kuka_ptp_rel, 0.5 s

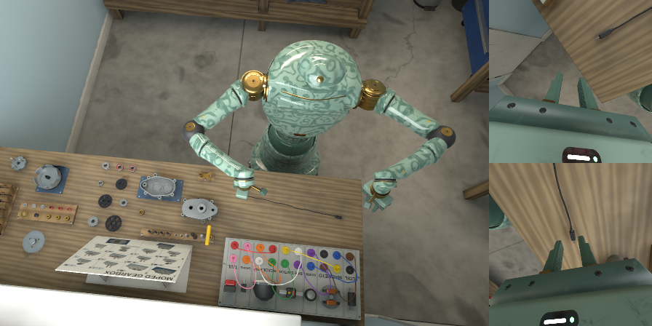R joints 90 52 -77 109 125 -117 14, 483 -242 72, 0 3 -100, 99 -15 0, 30. L joints 115 56 -100 113 116 -103 38, 514 282 126, 24 9 -97, -75 -62 -24, 30. Torso joints 267. Base. Camera 857 -220 1477, -34 -2 -94, -8 100 1

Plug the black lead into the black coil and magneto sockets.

R: PTP_REL {A1 8.55, A2 -7.02, A3 -9.41, A4 -1.96, A5 6.11, A6 -10.13, A7 11.59}
L: PTP_REL {A1 -0.57, A2 -14.75, A3 -3.33, A4 -7.70, A5 5.13, A6 -7.86, A7 -5.85}
